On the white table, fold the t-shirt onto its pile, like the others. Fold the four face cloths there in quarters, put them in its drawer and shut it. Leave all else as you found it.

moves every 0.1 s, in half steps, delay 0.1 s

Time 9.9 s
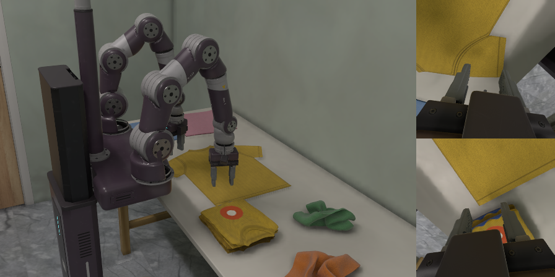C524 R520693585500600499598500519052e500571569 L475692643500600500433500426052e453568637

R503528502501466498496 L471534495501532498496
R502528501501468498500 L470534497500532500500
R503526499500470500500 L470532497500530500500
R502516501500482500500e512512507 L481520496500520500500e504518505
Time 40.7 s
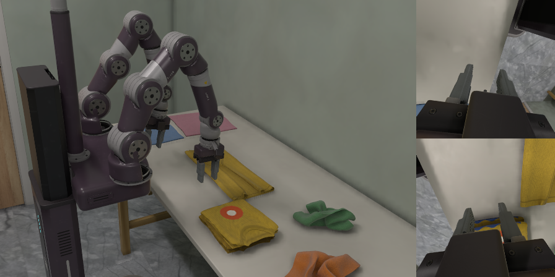C524 R507690587496600498587505550044e485570570 L453690650482598490415479451043e444568647

hold
R506506510501500498493e518504517 L520508509502500497493e525506512
R520518522501500498485 L549518523504500493486
R529524530501500498500 L563524531505500491500
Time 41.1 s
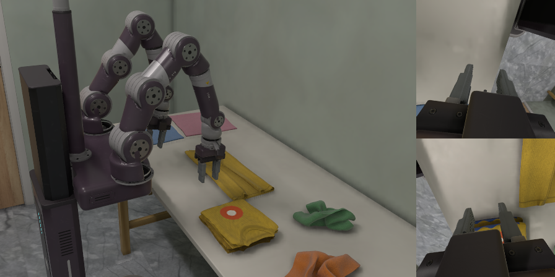C524 R509691588496600498587504550030e488571573 L456691652483598490415481451029e448569649

R526524531501500498493 L563524531505500491492
R525520530502500497500 L559520529506500490500
R524520527502500497493 L558520528506500490493
R526520528 L559522529506500490500
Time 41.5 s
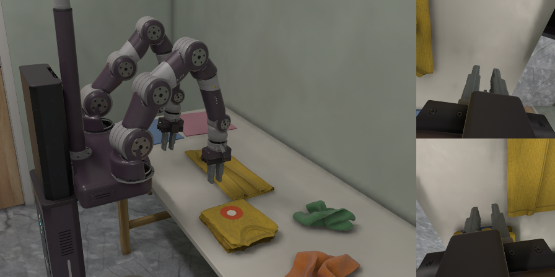C524 R514696594497600498587503550022e491575577 L468695658488599493414486450021e452573651

R525520530502500497494 L561522530505500491494
R525520530 L561522530505500491500
R525520530502500497492 L561522530506500490492
R526520528 L559520529506502490500
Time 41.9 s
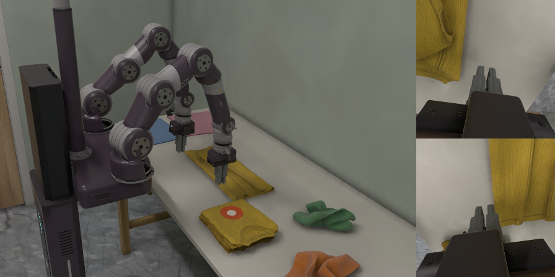C524 R520700601499600499587502550009e495581581 L481700664494600497414493450007e458580653

R522520526 L554520526506502490500
R514520517503500499500 L535520515
R504520505 L511520504
R499520497501500498500 L498520499
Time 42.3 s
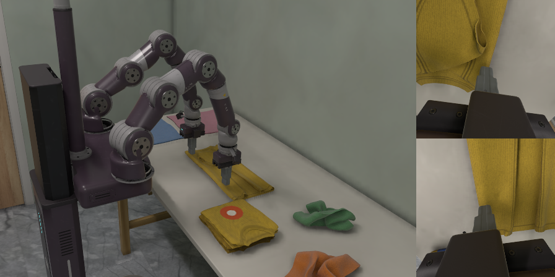C524 R525706606499600500587501550000e499587585 L492706669500600500413500451000e463587656

R498520499 L498518499
R498520499 L498520499
R498518499 L498518499
R498510499 L498510499
